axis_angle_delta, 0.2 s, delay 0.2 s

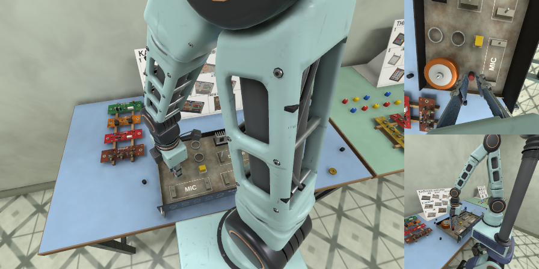R 280 153 55, 0 0 -100, -90 -43 0, 23. Base. Camera -8 120 644, 58 -12 -81, -21 -98 0

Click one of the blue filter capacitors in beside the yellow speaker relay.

position: 0.7 -1.4 3.1
base: 0.0 0.0 0.0
